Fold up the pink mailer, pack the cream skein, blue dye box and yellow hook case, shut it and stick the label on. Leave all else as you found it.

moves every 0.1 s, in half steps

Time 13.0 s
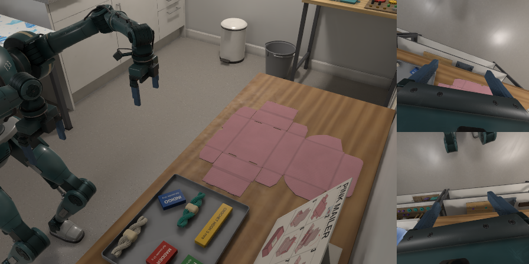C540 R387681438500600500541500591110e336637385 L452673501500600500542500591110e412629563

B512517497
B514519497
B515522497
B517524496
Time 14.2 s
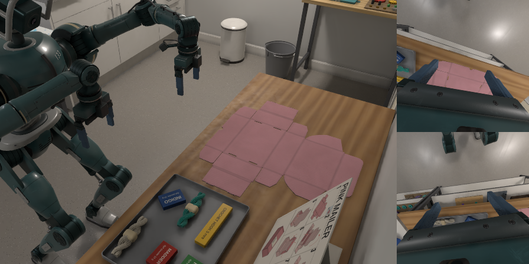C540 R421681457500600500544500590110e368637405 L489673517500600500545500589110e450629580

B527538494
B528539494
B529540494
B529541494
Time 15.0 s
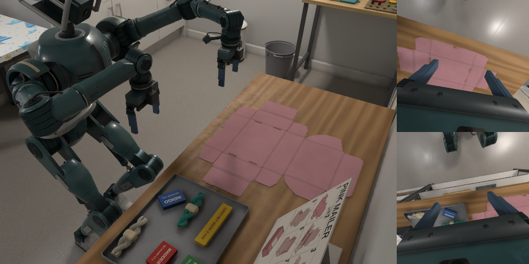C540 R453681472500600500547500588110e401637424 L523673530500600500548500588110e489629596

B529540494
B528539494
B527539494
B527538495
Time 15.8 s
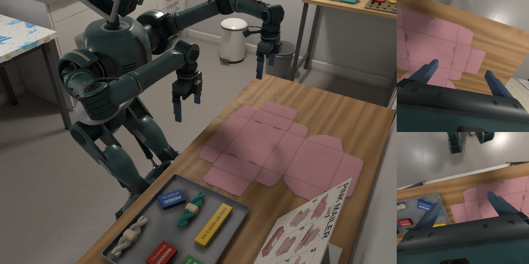C540 R489681488500600500551500586110e432637440 L560673543500600500551500586110e526629609

B522532495
B521530496
B519527496
B518525496
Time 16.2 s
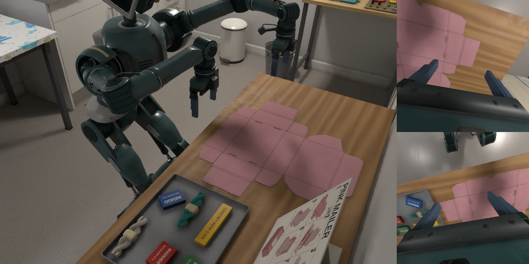C540 R502681493499600500552500586110e445637447 L574673548500600500552500585110e541629614

B516523497
B515521497
B513518497
B511516497
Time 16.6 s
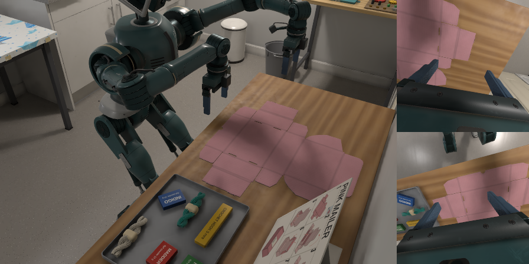C540 R511681497499600500552500585110e454637451 L584673551500600500553500585110e552629618

B509513498
B508511499
B506508499
B504505499
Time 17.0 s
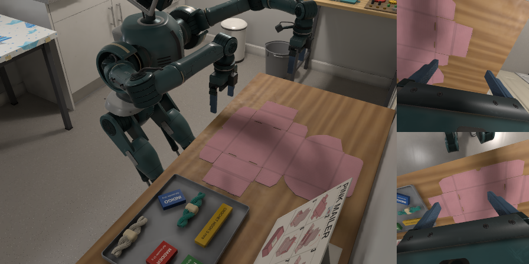C540 R517681499499600500553500585110e459637453 L590673552500600500553500585110e558629620

B502503500
hold
hold
hold
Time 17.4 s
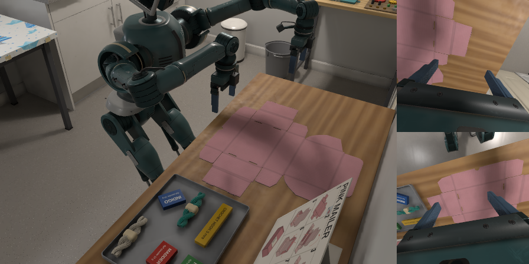C540 R517681500500600500553500585110e459637454 L590673553500600500553500585110e558629620

R503502493500500500483 L502504496500500500474
R522514466498500501500 L511530479502500499500
R541528436498500501467 L520558460505500497460
R552538420497500502500 L525574448505500497460
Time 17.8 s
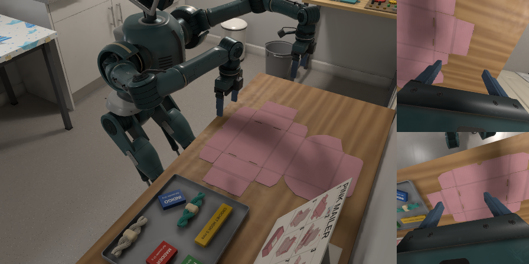C540 R521684493499600499553501585090e460639453 L592679549501600502553498585091e559632615

R554538419497500502468 L526574447504498495460
R553534421 L526572450504498495460
R552536420496500500468 L527572449504500495467e496534430
R553536417496500500500 L526572447504500495500e490536425
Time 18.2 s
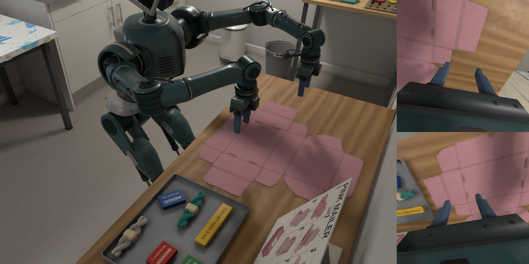C540 R532692475497600497553504585054e463644454 L598695537503600505553494585055e560640600

R554536419496500500500 L524568451504500495500
R552536420496500500500 L515542470
R552536420 L505514490
R553534421496500500500
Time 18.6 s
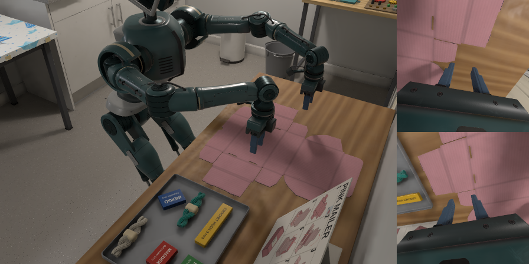C540 R543700458496600495553506585040e471649458 L601704531505600507552491585040e558646590

R551534425
R532524453
R512508481497498499500
R503498498
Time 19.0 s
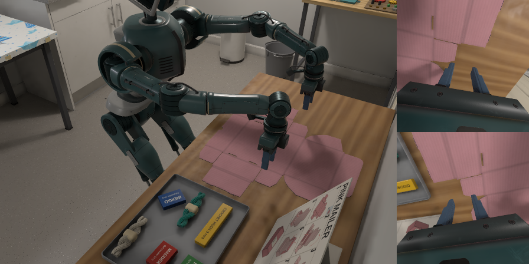C540 R550704447495600493552508585040e478651463 L601704531505600507552491585040e558646590

hold
hold
R491534489500502500468 L496536500500500500467
R483566480500502500460 L492568502501498502460
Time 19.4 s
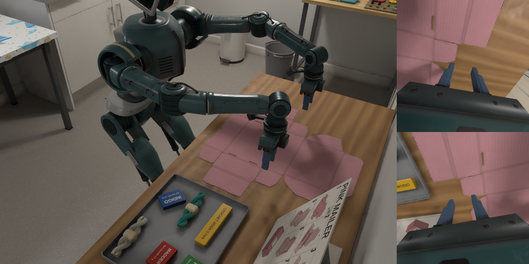C540 R550706447496600492552509585040e478652463 L601706531506600507552491585040e558647591

R479582477499500503500 L490582503
R483572480 L493570504501500502500
R487558487 L498554504
R496544493 L501540502e499516498
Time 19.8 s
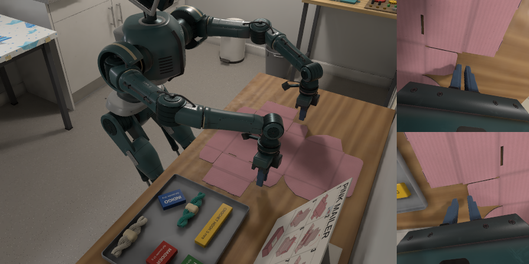C540 R546722443494600492552510585018e475660460 L600721532504600508552491585004e559654591

R499532498 L500528500e499508498
R499522498 L499522503e500508500
R499512498 L501514502e500508500
R499506498 Le500504500
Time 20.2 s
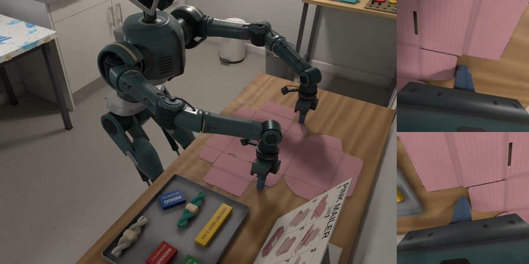C540 R546726443495600492552509585000e476662461 L600725532504600507552492585000e559656591

hold
hold
R501504502 L498504497
R502502508 L496502493
R504500511 L494502490
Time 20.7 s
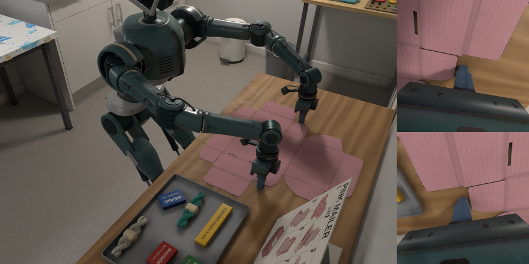C540 R546726443495600492552510585000e476662461 L599725532504600508552491585000e559656590

R507500512 L492502486
hold
R501500506 L496502498
R497500518 L492502514
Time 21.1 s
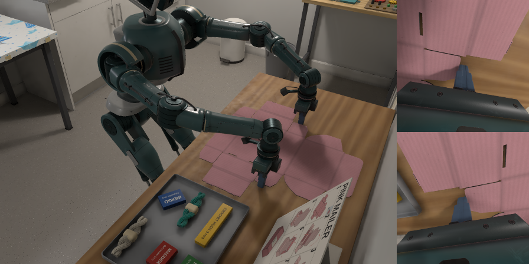C540 R546726445495600492552510585000e476662461 L599725530504600508552491585000e559656589

R492500533 L488502531
R488500542 L488502542
R488500542 L489502539
R493500527e497490495 L494502525500500500500
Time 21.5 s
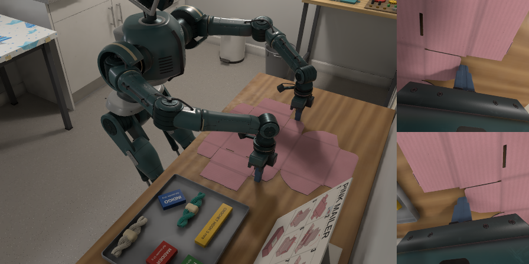C540 R544726452495599492552510585000e473661458 L596725537504600507552491585000e562654599

hold
L499502503
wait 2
L499502498
R502500503 L498500497
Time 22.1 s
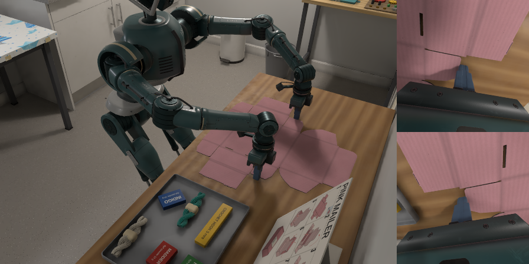C540 R544726453495600492552510585000e473660458 L596725539504600507552491585000e562653601

R502492503 L498492497
R502482503 L497484495
R503474505 L498476492
R504474507 L497472490
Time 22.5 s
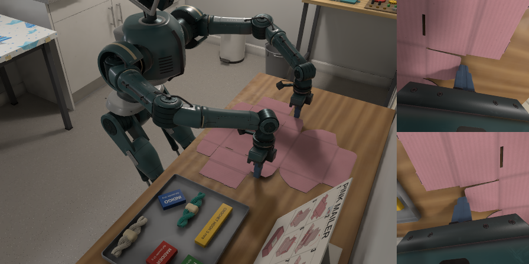C540 R544723453494599492552510585000e473658458 L596723538505600508552491585000e562652600

R505472509 L496470489e495476496
R508470509 L495468487e496478493
R509470511 L492470486
R507474512 L491474485
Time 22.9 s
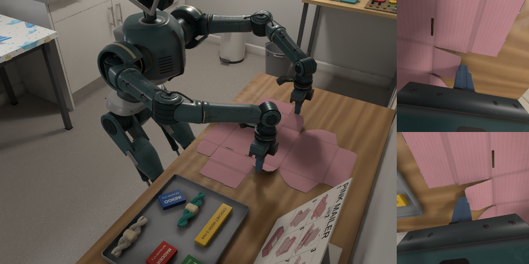C540 R545718455494600492552510585000e474656459 L595717537505600508552491585000e561649599

R505484509 L493482488
L498492492
R498510497 L504508502
R494522490 L508522509
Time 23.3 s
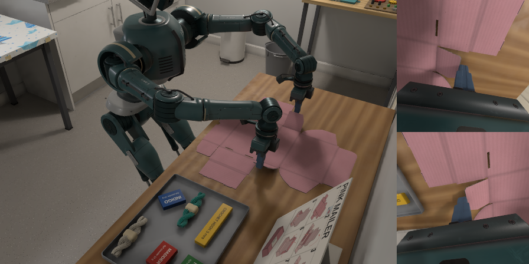C540 R546716456495600492552510585000e474655459 L594715536505600508552491585000e561648599

R491530485 L510530513
R492532484 L508532514
R492536486 L507534512
R494536490 L506536510
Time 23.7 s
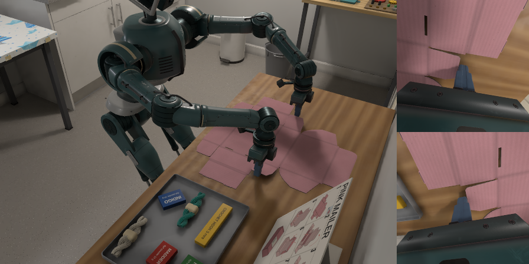C540 R544723453495600492552509585000e472658458 L596722539504600507552491585000e562652601

R497524495 L504522507
hold
L500500500
hold
hold
